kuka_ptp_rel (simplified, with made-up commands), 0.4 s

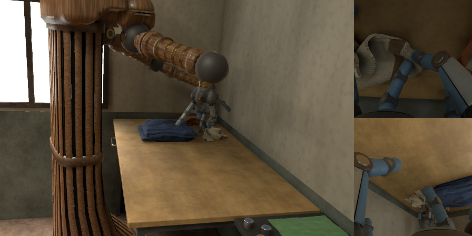R joints 82 83 -106 146 68 -73 -24, 448 -270 1059, 18 18 -97, -1 98 18, 60, tips 0 -40 179, 145 0 158, 0 40 179, -146 0 157. L joints 26 67 -95 43 79 -68 -40, 855 278 821, 3 -4 -100, -51 86 -5, 3, tips 0 10 180, 116 0 177, 0 -13 180, -115 0 177. Torso joints 454. Base. Camera -442 -1581 1484, 47 84 -26, 88 -47 7

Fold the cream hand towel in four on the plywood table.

R: PTP_REL {A1 0.07, A2 0.00, A3 -0.03, A4 0.09, A5 -0.06, A6 0.01, A7 0.02}
R: GRIP(60.6)
L: PTP_REL {A1 0.82, A2 0.53, A3 0.02, A4 2.09, A5 -0.40, A6 -0.77, A7 1.25}
L: GRIP(0.0)
